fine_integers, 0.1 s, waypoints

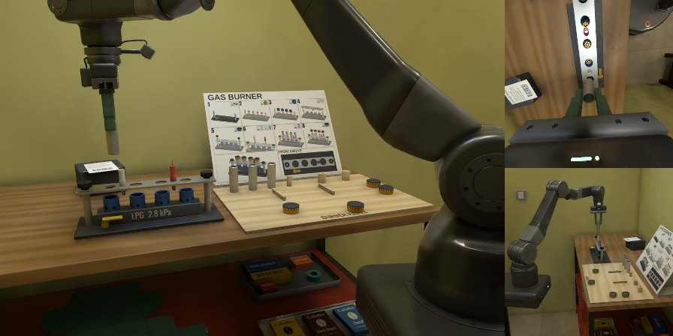R 404 584 225, 0 0 -100, -97 -25 0, 23. Base. Camera -409 337 325, 97 -6 -24, -6 -100 -1
40404,58443,22531,-24796,19289,-32,2313,0,0,0

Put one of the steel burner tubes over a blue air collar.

39678,59689,20731,-24742,19322,21,0,-2,-12,-2
